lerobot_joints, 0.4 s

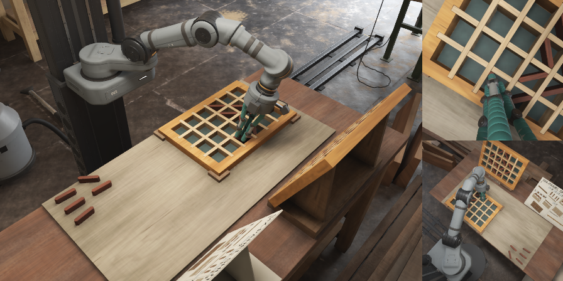R joints -39 20 58 56 -39 99 96, 580 193 51, -21 -23 -95, -95 27 15, 15. Torso joints 653. Base. Camera 1186 -592 963, -50 52 -69, 72 70 1
{"j1.pos": -39.0, "j2.pos": 19.7, "j3.pos": 57.7, "j4.pos": 56.3, "j5.pos": -38.7, "j6.pos": 98.9, "j7.pos": 95.8, "grip.pos": 12, "t1.pos": 653.0, "forward.pos": 0.0, "left.pos": 0.0, "turn_left.pos": 0.0}

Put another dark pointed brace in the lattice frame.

{"j1.pos": -39.0, "j2.pos": 19.7, "j3.pos": 57.7, "j4.pos": 56.3, "j5.pos": -38.7, "j6.pos": 99.0, "j7.pos": 95.8, "grip.pos": 23, "t1.pos": 653.0, "forward.pos": 0.0, "left.pos": 0.3, "turn_left.pos": 0.0}
